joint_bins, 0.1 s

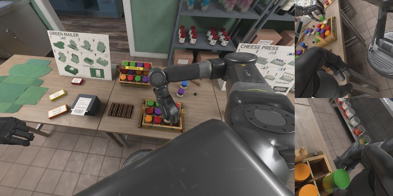R joints 65 56 -87 123 103 -102 -117, 218 -239 944, -3 -1 -100, -99 -11 3, 34, tips 15 22 124, 24 71 125, 6 71 125, -10 42 56, -22 42 51. L joints 115 75 -122 105 -48 77 90, 334 320 1047, 0 0 -100, 33 94 0, 10, tips 15 -34 125, 24 -60 125, 6 -59 125, -10 -40 66, -21 -39 59. Torso joints 379. Base. Head -27 56. Camera 55 -32 1459, 50 -25 -83, -45 -89 0

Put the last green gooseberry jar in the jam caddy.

124 127 126 126 123 131 126 51 128 128 128 128 128 128 128 128 128 128 128 128 128 128 128 128 128 128 128 128 128 128 27 128 128 128 128 128 128 128 128 128 128 128 128 128 128 128 128 128 128 128 128 128
